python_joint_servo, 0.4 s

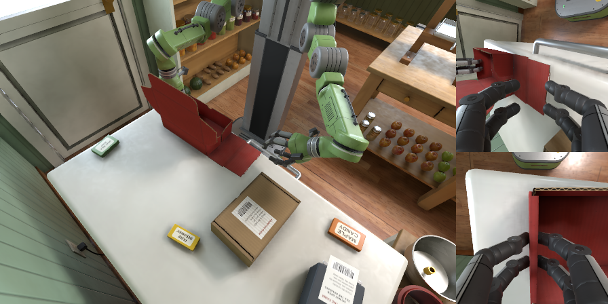R joints -10 1 78 23 48 -127 -36, 556 -100 947, 0 5 -100, -2 100 5, 2, tips 18 -7 146, 18 11 146, -18 10 146, -18 -8 146. L joints 36 17 65 8 106 -151 -51, 517 320 980, 3 -75 -67, -3 66 -75, 33, tips 18 24 147, 18 -24 147, -18 -24 146, -18 24 147. Torso joints 749. Base. Camera 1011 468 1623, -49 -32 -81, -61 79 5
right.servo_j([-0.173, 0.020, 1.356, 0.409, 0.839, -2.218, -0.620])
right.gripper.move(0.002)
right.move_thumb(0.018, -0.007, 0.146)
right.move_index(0.018, 0.011, 0.146)
right.move_middle(-0.018, 0.010, 0.146)
right.move_ring(-0.018, -0.008, 0.146)
left.servo_j([0.625, 0.298, 1.133, 0.136, 1.843, -2.631, -0.898])
left.gripper.move(0.033)
left.move_thumb(0.018, 0.024, 0.147)
left.move_index(0.018, -0.024, 0.147)
left.move_middle(-0.018, -0.024, 0.146)
left.move_ring(-0.018, 0.024, 0.147)
torso.move(0.749)
base.move(0.000, 0.000, 0.000)

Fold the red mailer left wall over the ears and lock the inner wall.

right.servo_j([0.008, -0.013, 1.380, 0.379, 1.120, -2.173, -0.778])
right.gripper.move(0.000)
right.move_thumb(0.018, 0.026, 0.122)
right.move_index(0.018, -0.036, 0.109)
right.move_middle(-0.018, -0.036, 0.109)
right.move_ring(-0.018, 0.035, 0.112)
left.servo_j([0.591, 0.316, 0.980, 0.205, 1.709, -2.494, -1.044])
left.move_middle(-0.018, -0.025, 0.147)
left.move_ring(-0.018, 0.025, 0.146)
torso.move(0.745)
